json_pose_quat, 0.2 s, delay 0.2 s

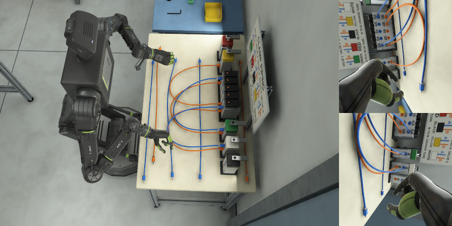R 398 -304 117, 41 -68 -61, 87 49 3, 13, tips 16 27 125, 15 67 126, 6 43 74, -10 40 66, -21 39 60. L 389 257 103, 45 63 -63, -82 58 -1, 13, tips 15 -27 125, 15 -67 125, 6 -43 74, -10 -40 66, -21 -39 59. Base. Camera 449 -786 1607, -3 42 -91, 100 4 -1
{"right": {"position": [0.398, -0.304, 0.117], "rotation": [0.387, 0.458, 0.772, -0.210], "gripper": 0.013, "thumb": [0.016, 0.027, 0.125], "index": [0.015, 0.067, 0.126], "middle": [0.006, 0.043, 0.074], "ring": [-0.010, 0.040, 0.066], "little": [-0.021, 0.039, 0.060]}, "left": {"position": [0.389, 0.257, 0.103], "rotation": [0.382, -0.418, 0.801, 0.193], "gripper": 0.013, "thumb": [0.015, -0.027, 0.125], "index": [0.015, -0.067, 0.125], "middle": [0.006, -0.043, 0.074], "ring": [-0.010, -0.040, 0.066], "little": [-0.021, -0.039, 0.059]}, "base": [0.000, 0.000, 0.000]}

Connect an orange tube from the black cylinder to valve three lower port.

{"right": {"position": [0.369, -0.310, 0.098], "rotation": [0.371, 0.513, 0.737, -0.237], "thumb": [0.015, 0.027, 0.125], "index": [0.015, 0.066, 0.126], "middle": [0.006, 0.044, 0.074], "ring": [-0.010, 0.041, 0.066]}, "left": {"position": [0.359, 0.300, 0.081], "rotation": [0.370, -0.473, 0.769, 0.220], "thumb": [0.015, -0.026, 0.125], "middle": [0.007, -0.044, 0.075], "ring": [-0.010, -0.040, 0.065]}}
